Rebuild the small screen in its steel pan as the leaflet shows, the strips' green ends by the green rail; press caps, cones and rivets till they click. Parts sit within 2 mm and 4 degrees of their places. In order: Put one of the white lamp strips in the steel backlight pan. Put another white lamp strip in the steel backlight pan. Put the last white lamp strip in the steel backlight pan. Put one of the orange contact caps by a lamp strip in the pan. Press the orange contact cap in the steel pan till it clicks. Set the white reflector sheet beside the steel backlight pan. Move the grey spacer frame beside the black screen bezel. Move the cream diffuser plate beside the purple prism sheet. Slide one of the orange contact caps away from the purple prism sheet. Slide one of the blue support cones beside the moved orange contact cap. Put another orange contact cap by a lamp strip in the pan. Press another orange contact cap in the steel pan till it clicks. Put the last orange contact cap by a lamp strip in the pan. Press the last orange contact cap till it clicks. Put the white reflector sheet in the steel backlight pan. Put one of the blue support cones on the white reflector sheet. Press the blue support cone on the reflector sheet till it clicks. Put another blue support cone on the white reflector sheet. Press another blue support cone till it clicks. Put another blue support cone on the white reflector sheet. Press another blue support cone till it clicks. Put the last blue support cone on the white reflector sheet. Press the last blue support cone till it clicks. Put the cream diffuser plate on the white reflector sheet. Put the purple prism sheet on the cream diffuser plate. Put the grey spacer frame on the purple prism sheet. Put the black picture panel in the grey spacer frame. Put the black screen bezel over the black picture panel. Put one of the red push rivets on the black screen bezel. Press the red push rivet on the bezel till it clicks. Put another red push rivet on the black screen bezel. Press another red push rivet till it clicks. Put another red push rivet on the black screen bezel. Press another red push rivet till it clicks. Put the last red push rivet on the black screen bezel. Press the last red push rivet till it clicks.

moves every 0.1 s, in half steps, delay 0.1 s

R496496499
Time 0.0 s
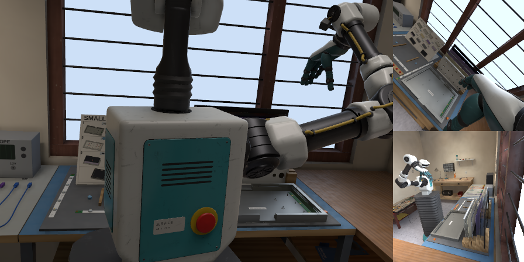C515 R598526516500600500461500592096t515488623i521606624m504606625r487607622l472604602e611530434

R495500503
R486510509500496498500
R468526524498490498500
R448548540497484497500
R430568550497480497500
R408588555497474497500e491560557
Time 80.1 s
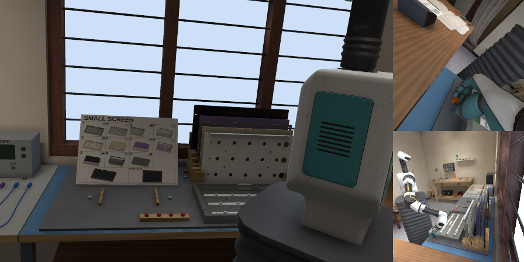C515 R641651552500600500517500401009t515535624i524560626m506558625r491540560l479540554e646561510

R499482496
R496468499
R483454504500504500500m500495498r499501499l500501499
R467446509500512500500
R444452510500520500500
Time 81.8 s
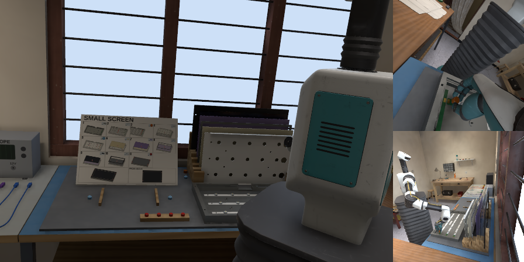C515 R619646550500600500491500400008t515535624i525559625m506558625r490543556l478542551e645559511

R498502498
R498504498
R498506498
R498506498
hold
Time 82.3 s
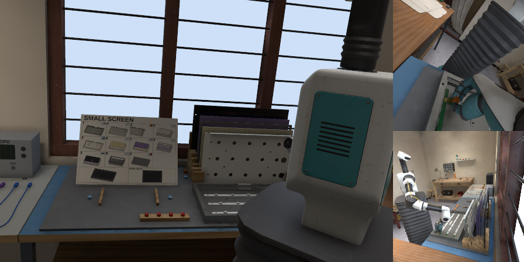C515 R619648550500600500491500400008t515535624i525559625m506558625r490543556l478542551e644562511

hold
hold
Rt502515495i497491497
hold
hold
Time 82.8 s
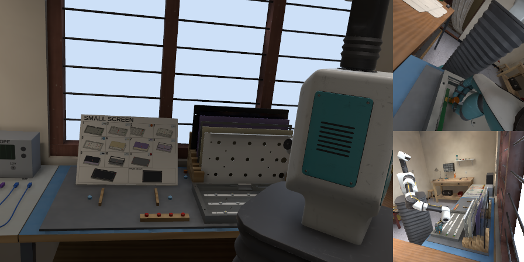C515 R619648550500600500491500400009t515535624i524559625m506558625r490543556l478542551e643563510

R498502498
R498506498
R498510498
R498510498t502516494i498489496
Rt502518493i498488496m500494497
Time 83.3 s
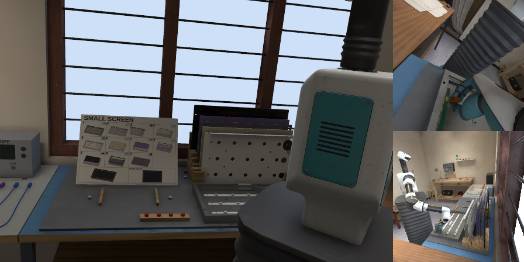C515 R619650550500600500491500400008t515535624i523560625m506557624r490543556l478542551e643565510

Rt502519493m500493498
hold
hold
R498510498
R498512498
Rt502520493i498490497m500493497
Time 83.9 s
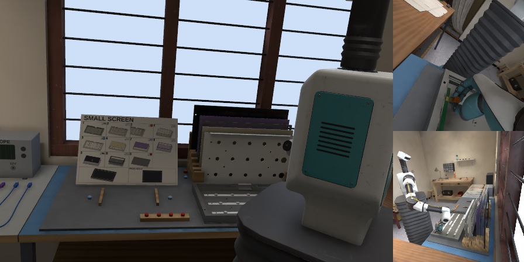C515 R619650550500600500492500400008t516535624i524559625m506557624r490543556l478542551e642566510

hold
hold
R498504498t503529487i497485494m499488494
R498496498t502525489i498487495m499490495
R498494498t501508498i499496499m500497499
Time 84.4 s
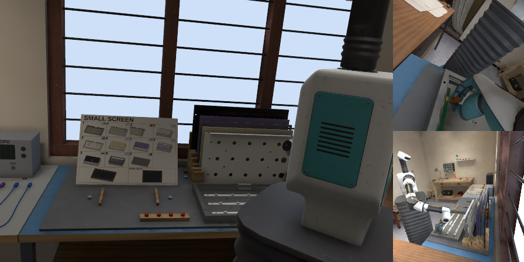C515 R619650550500600500492500400007t516536624i524559625m506557624r490543556l478542551e642566510

Rt500498500i500501500m501501500
Rt500496500i500503500m501503500
Rt500496500i500503500m500504500
Rm500503500
Rt500499500m500502500
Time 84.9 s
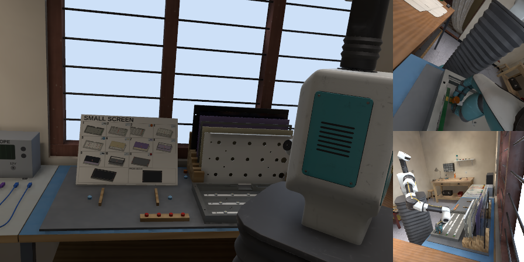C515 R619650550500600500491500400014t516532624i524562625m506560624r490543556l478542551e643565510

Rt499499500i500501500m500502501r500499502l500499501
R498494498t499499500m500502501r500498506l501498505
R498478498m500502501r500499504l501497505
R501466496r500497504l501498505
R501470496t500499501r500498504l500499504
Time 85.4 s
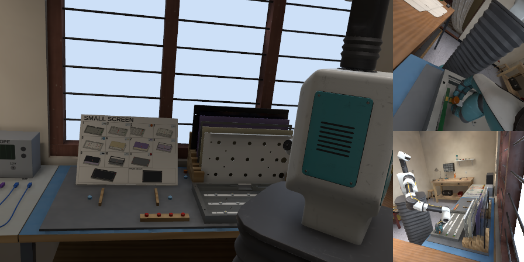C515 R619649550500600500491500400018t515530624i524564626m506563625r490541560l479540555e643563510

R499484496l500500504
Rt500499500m500501500l500500502
Rt500506500i500494500m500496500r500501502
hold
Ri500494500m500495500
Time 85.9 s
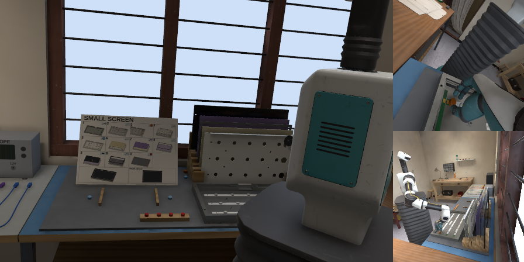C515 R619645550500600500491500400018t515530625i524563626m506563625r490540565l478539559e645558512

Rt500505500i500494500m500495500
Rt500505500i500494500m500495500
Rt500505500i500493500m500495500
R498498498t500506500m500495500
R498504498t500503499i499498499m500498500
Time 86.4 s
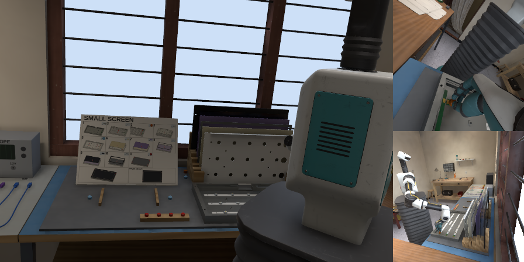C515 R619645550500600500491500400000t515539625i524553626m506555625r490540566l478539559e645558512

R498510498t501510497i498494498m500496498r500500499
R499512496t502520491i497490495m500492495r500500497l501501498
R498514498t502517494i498491497m500494497
R500516498t501511496i498494497m500498499r500500497l501500497
R500518498t501508497i498495498m499500500r500501498l500500498
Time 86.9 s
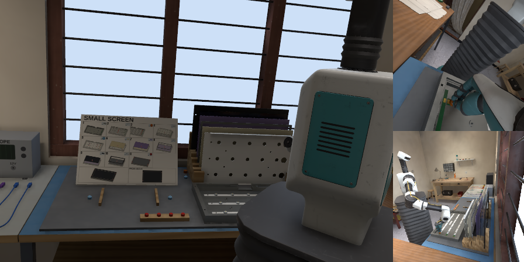C515 R619646550500600500491500400000t515542624i524551626m506550623r490540563l479540558e644561511

Rt501509497i498494498
hold
Rt502511497i498492498m500498500
Rt502512496
Rt502513495i498492497m500497499
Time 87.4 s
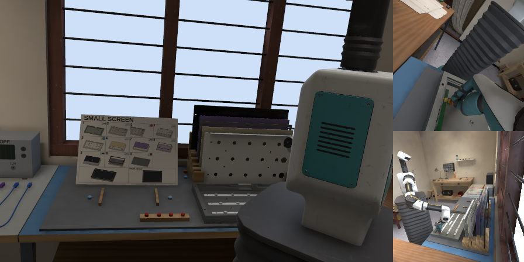C515 R620647550500600500492500400000t514543624i524550626m506550623r490541561l479540556e643562511

R499510496t502514495
R499500496t503515494i497492497m500496499r500500499
R499488496t502513495i498495498m500498499
R499474496t502501498i499504500m500505501r500500502l500500501
R491462502502504500500t501492500i500509500m500510501r500498503l500499503
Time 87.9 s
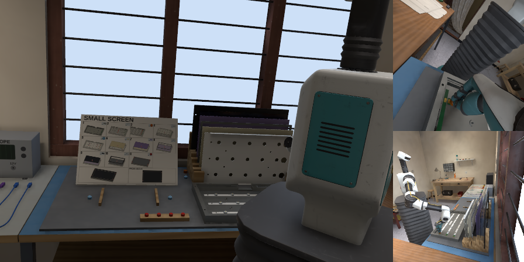C515 R620646550500600500491500400000t514543624i524548625m506551624r490541561l479540556e644560511

R481460512504512499500t501484501i500514501m500515502r500498503
R468464524507522497500t501488501i501512500m500509501r500500502
R457468536507532495500t500492500i500510499m500506500r500500502l500500502
R449470544510536494500i500505500m500501500
R447474546511538494500t500499500i500502500r499500501
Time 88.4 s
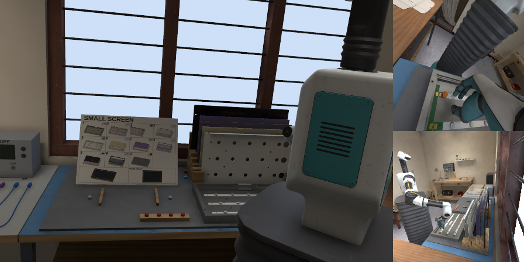C515 R613638557503600504474505403021t515529624i524564625m506565625r491540565l478539559e644553514

R449476544511538494500
R449474544511538494500
R449474544511538494500t500501500i500499500m500499500
R449474544513540495500
R451476544513538495500t500503499i500497499
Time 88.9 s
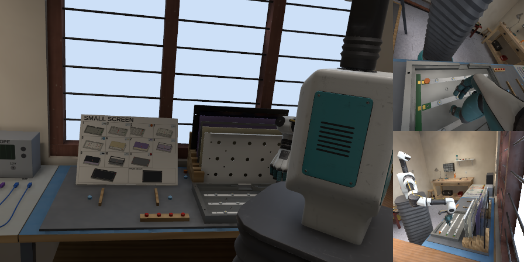C515 R602633568510599511448514416021t515528624i524565626m506565625r490540566l478539560e638559516

R453476545513538495500t500508499i499495499m500497499r500501498l501500498
R457476544516536493500t500503500i500498500m500498500r500501500l501500499
R464476541516536491500t501508498i499496499m500495498r500501499l501500498
R469476540519534490500t500497501i500502501m500500501r500500501l500500501
R475476538521532488500
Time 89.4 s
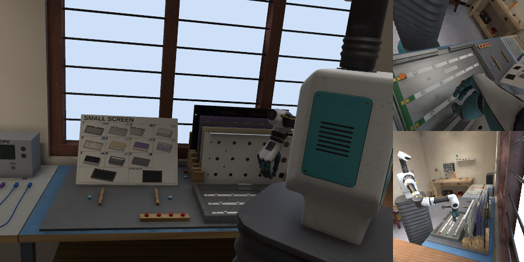C515 R590627581522596518423528443009t516536623i523560625m506561624r490541565l479539558e631564517

R484478535524530485500
R493478531524528483500m500501500
R505480526525524481500
R516482522527522479500
R525486518529518478500
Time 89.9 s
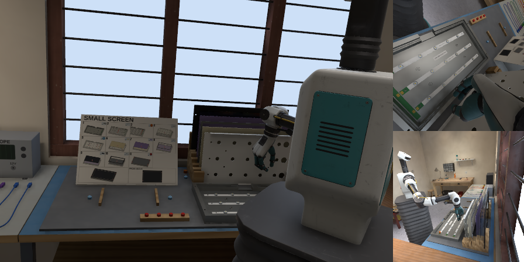C515 R589622590540587529418548470016t515531625i523563626m506563625r490540566l478539560e627568517

R530486515530516476500
R528486512531514478500
R522486511534514485500
R516484510537514490500
R510482508538514494500
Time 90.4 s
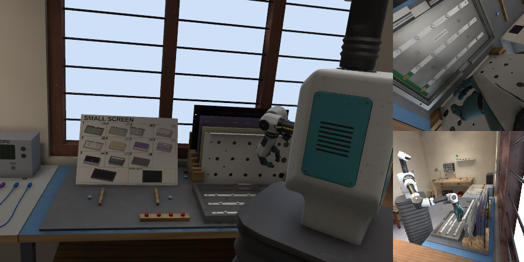C515 R596619595558569544425566497016t515531625i523563626m506563625r490540566l478539560e632568514

R502482509539512498500
R496484507538510502500
R491486504538508506500
R487484503537506508500
R487486503533504509500
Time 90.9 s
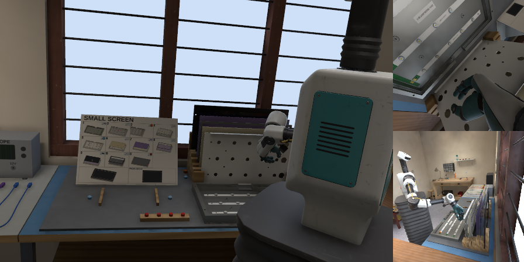C515 R597615597563554556425562524016t515531625i523563626m506563625r490540566l478539560e640566511

R489488502525504508500
R492492500517502506500
hold
hold
hold
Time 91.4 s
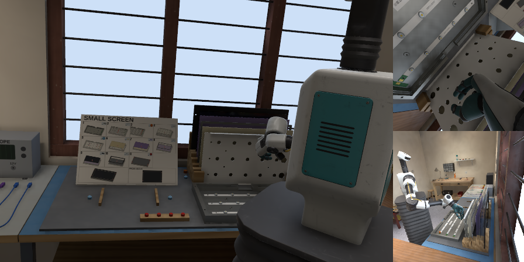C515 R594613599561546564423551537016t515531625i523563626m506563625r490540566l478539560e642568508

hold
hold
R498498500
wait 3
R494494499511502505500
R487490501523502509500
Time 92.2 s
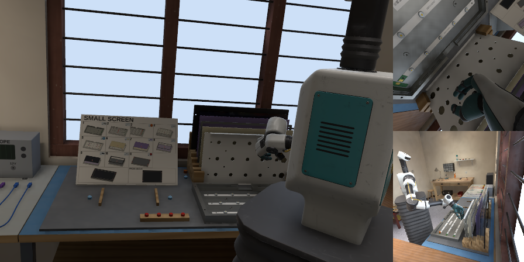C515 R594613599561546564423552537016t515531625i523563626m506563625r490540566l478539560e642568508

R483488502532504511500
R481484504536504512500
R479484503538504515500
R479484503540504515500
R479484503540504515500
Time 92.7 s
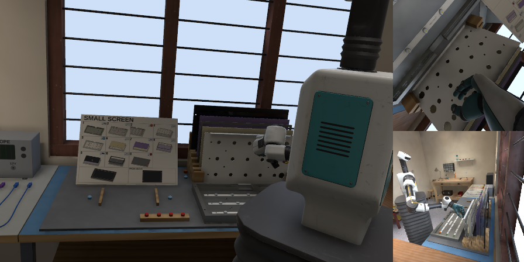C515 R590610600559534573420532550016t515531625i523563626m506563625r490540566l478539560e641576503

R477484503537504516500
R470480497534502520500
R463476492531500525500
R460472485524496530500
R459470481519494533500
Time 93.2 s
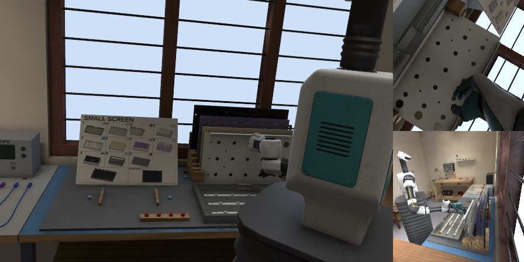C515 R584605601557521579419501558016t515531625i523563626m506563625r490540566l478539560e635586497

R458468478519494535500
R458470478516494536500
R457470480516494536500
R459470481516492536500
R460470479516492536500
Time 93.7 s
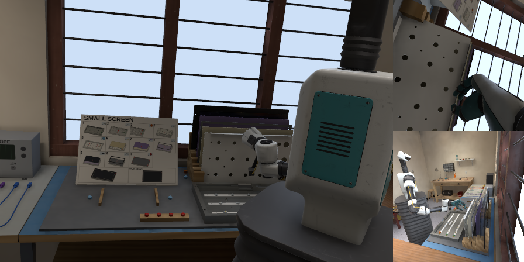C515 R573599596546524585421468552016t515531625i523563626m506563625r490540566l478539560e634589495

R460472479516492536500
R460472479516494536500
R460472479517494534500
R460472479516492536500
R460472479516492536500
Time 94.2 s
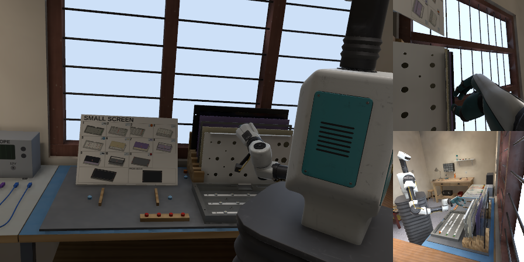C515 R562592591533524591433437540016t515531625i523563626m506563625r490540566l478539560e629593492

R459472481516492536500
R458472478515494536500
R458472478515494536500
R460472479515494534500
R465476482514494530500
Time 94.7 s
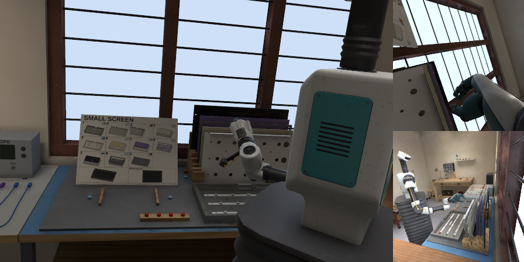C515 R552586586520520596455415527016t515531625i523563626m506563625r490540566l478539560e620598490

R470480485511494523500
R480486489509496516500
R489490493504498509500
hold
hold
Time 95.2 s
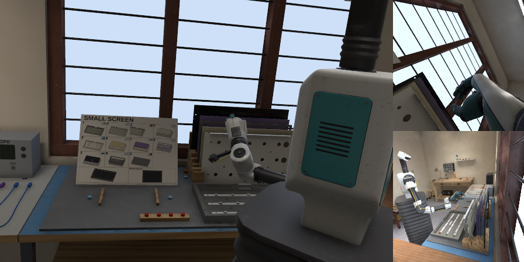C515 R545582584513515598471406518016t515531625i523563626m506563625r490540566l478539560e613601488

R498496498
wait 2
B499498500
B495491499
B490482498
B486475498
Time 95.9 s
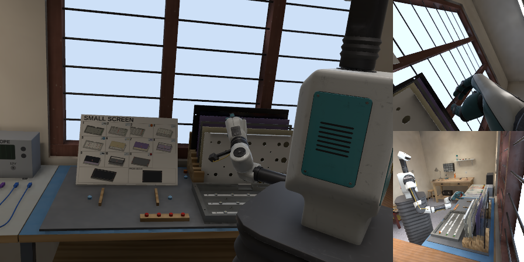C515 R546581584513515598471406518016t515531625i523563626m506563625r490540566l478539560e614601489

B486474498
B488478498
B492487499
hold
hold
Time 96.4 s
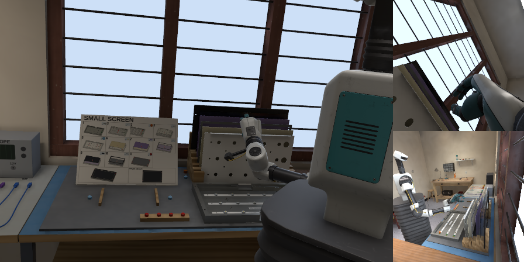C515 R561582591513515598472406519016t515531625i523563626m506563625r490540566l478539560e626601494

hold
hold
hold
hold
hold
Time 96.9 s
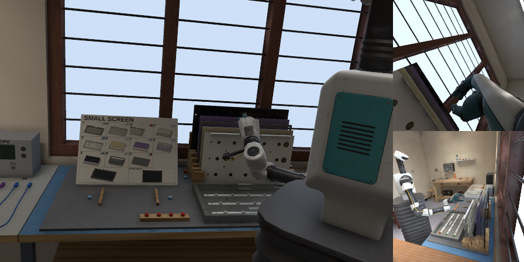C515 R559581590513515598471406518016t515531625i523563626m506563625r490540566l478539560e626601494

hold
hold
hold
hold
R500508500e502508502
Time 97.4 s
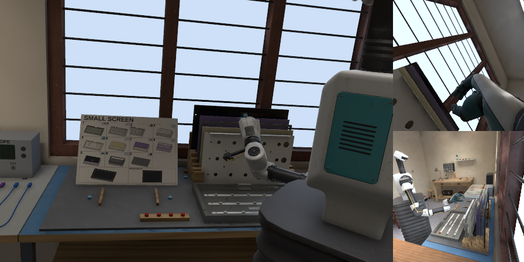C515 R559581590513515598471406518016t515531625i523563626m506563625r490540566l478539560e626601494

R500522498e502524502
R500534498e503536503
R498530498e503536503
R498512498e503520505
hold
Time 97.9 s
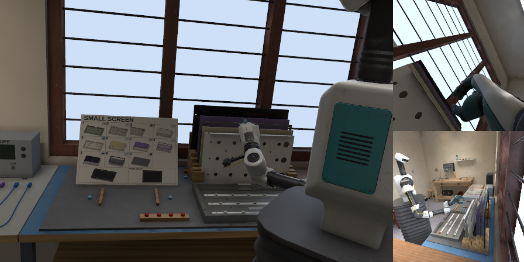C515 R559587590513515598471406519016t515531625i523563626m506563625r490540566l478539560e626607494

hold
hold
hold
hold
R507502506503496505500
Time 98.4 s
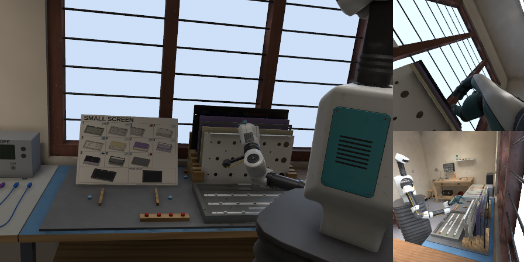C515 R559588590513515598472406518016t515531625i523563626m506563625r490540566l478539560e627607494

R515506514504490509500
R527512525507484516500
R536518531510480521500
R539520535513480525500
R539520535513478525500
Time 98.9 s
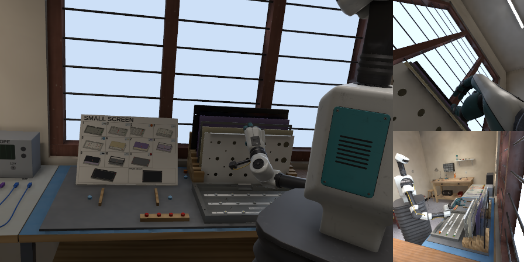C515 R565591595500510599482402510016t515531625i523563626m506563625r490540566l478539560e633604498

R535520534511478525500
R532516530510480521500
R522510521507486516500
R513506513504492509500
R505500505501496504500
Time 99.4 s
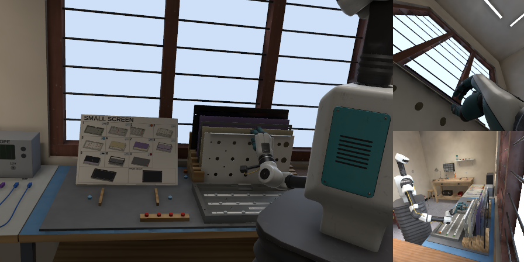C515 R572595603484501599498400501016t515531625i523563626m506563625r490540566l478539560e636599504

R502498500
hold
hold
hold
R496496509
R493496521500498502500
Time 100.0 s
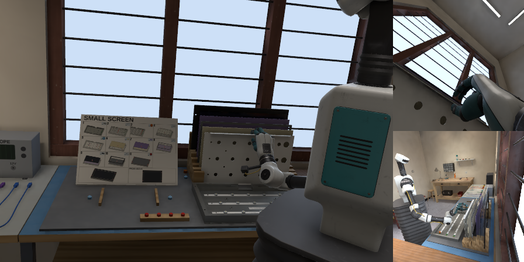C515 R572596604482500598500400500016t515531625i523563626m506563625r490540566l478539560e635598504

R492496527
R492496525
R495496515
hold
hold
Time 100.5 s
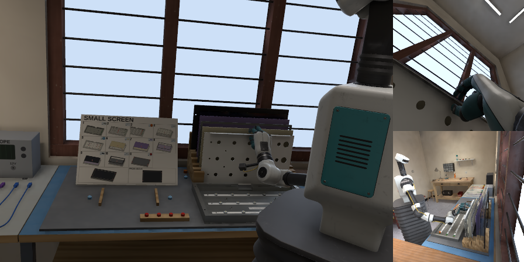C515 R571596610482500598501400500016t515532624i523563626m506563625r490540566l478539560e631598507

R500496498t500505500i500493500m500495500
hold
Rt500506500i500492499m500495500
Rt500505500i500492499m500495500
Rt500505500m500495500
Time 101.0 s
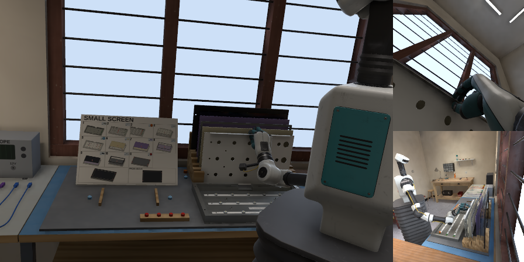C515 R571596610482500598501400501005t515537625i524555626m506557626r490540566l478539560e631598507

Rt500505500i500499500m500495500
Rt500506498i499496499m500497499
Rt502519492i497489496m500492495r500500498l501501498
Rt504530484i495483492m499487491r500500497
Rt504533481i495481490m499485490l501500497
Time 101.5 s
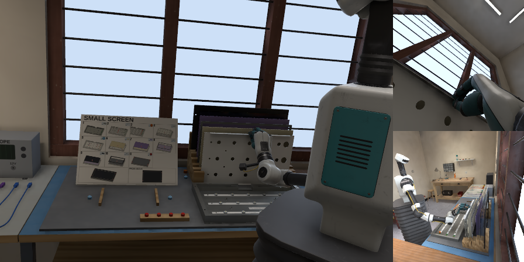C515 R571596610482500598501400500000t515541624i524552626m506553625r490540565l479539559e631598507

Rt504533482i493481491m498485491r500500497l501500497
Rr500500497
Rl500500498
Ri495480490r500500497l500500498
hold
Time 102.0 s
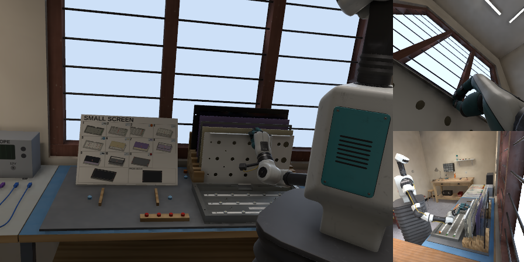C515 R571596610482500598501400500000t515542624i523551626m508552624r490540561l479540555e631598507

Rm497486492r500501497l500501498
R498488498
R498472498500502500500
R500452498r500501499l500501498
R500438498
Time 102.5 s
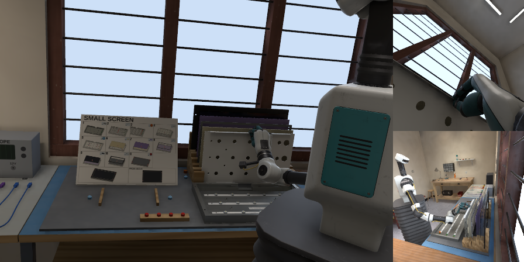C515 R571593610482500598501400500000t514541624i523551626m505552624r490541557l478541552e632597507

R502430492
R502424484496502499500t506534482r500501499
R501436469486502497500
R497460450475500494500
R489484438466500495500
